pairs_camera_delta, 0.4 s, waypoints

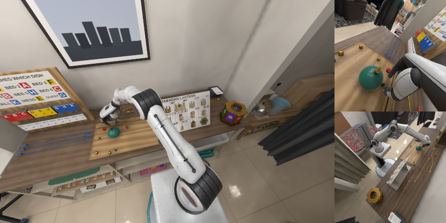R -450 98 914, -4 68 73, -97 15 -19, 19, tips 22 38 177, 22 96 178, 9 62 105, -14 57 94, -31 56 85. Base. Head -15 48. Camera 1596, 0 -67 -74

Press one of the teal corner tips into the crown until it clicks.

position x=+0 y=+9 z=+12 rotation rx=+0.2 ry=+0.2 rz=+1.0 grip=-1 thumb thumb_x=-1 thumb_y=+0 thumb_z=+0 index index_x=+0 index_y=-2 index_z=+0 middle middle_x=+0 middle_y=+0 middle_z=+0 ring ring_x=+0 ring_y=+0 ring_z=-1 little little_x=+1 little_y=-1 little_z=-1 | base forward=+0 left=+0 turn_left=+0.0 | head pan=-0.1 tilt=+0.0
